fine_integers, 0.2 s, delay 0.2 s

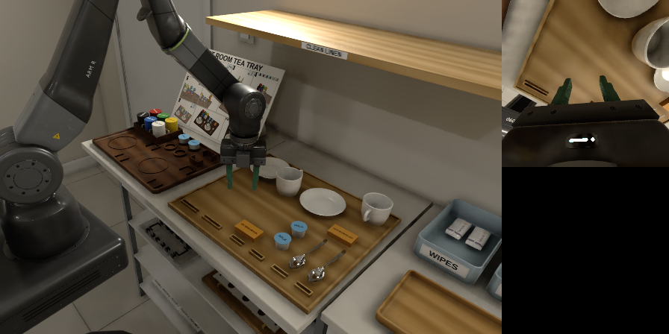R 477 -188 926, 0 1 -100, 63 -77 -1, 53. Base. Camera -119 -700 1459, 66 54 -52, 65 -76 4
47675,-18845,92563,-29518,-10560,-50,5298,0,0,0

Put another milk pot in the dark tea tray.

44168,-28783,92382,-29568,-10568,17,5298,7,-7,-1
